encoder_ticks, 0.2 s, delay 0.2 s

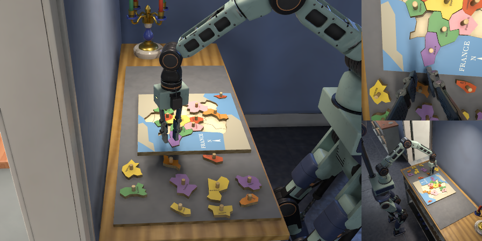R joints -6 50 -13 82 13 50 59, 612 -30 885, 0 0 -100, -94 -33 0, 24. Torso joints 386. Base. Camera 681 1034 1650, -8 -83 -55, -100 8 3
1983,2619,1896,2976,2198,2612,2721,24,386,0,0,2048

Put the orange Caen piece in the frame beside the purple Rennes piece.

1939,2626,1930,2971,2168,2608,2665,24,386,0,0,2048
